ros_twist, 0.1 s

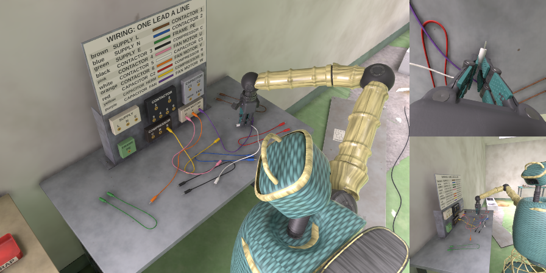R 668 -410 30, 1 4 -100, 91 -42 0, 10. Base. Camera -189 483 1193, 55 -42 -72, -61 -79 0

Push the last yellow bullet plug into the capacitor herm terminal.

twist: {linear: {x: 0.001, y: -0.001, z: -0.021}, angular: {x: 0.00, y: 0.00, z: 0.00}}
gripper: {position: 0.024}
cmd_vel: {linear: {x: 0.000, y: 0.000}, angular: {z: 0.00}}
